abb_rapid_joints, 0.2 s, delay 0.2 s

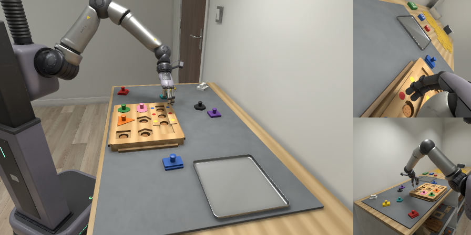R joints 148 17 -60 102 -24 -48 103, 218 -563 885, 0 0 -100, -82 -57 0, 41, tips 13 13 104, 20 66 105, 5 66 105, -9 33 55. Torso joints 642. Base. Camera -524 -895 1250, 81 32 -48, 39 -92 3
MoveAbsJ [148.0,17.0,-59.6,101.5,-24.1,-48.1,103.1], vmax, fine, tool0;
g_MoveTo 40.6;
Set_thumb [12.8,12.8,104.1];
Set_index [20.1,66.1,105.2];
Set_middle [5.5,66.0,105.4];
Set_ring [-8.8,33.4,54.9];
Set_torso [641.7];
Set_base [0.0,0.0,0.0];

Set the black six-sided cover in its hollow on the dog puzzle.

MoveAbsJ [144.3,25.4,-52.7,84.1,-28.6,-47.1,92.0], vmax, fine, tool0;
g_MoveTo 41.0;
Set_thumb [12.9,13.1,104.1];
Set_index [20.1,66.4,105.2];
Set_middle [5.4,65.4,104.8];
Set_ring [-8.8,33.6,54.5];
Set_base [0.0,-0.1,0.0];
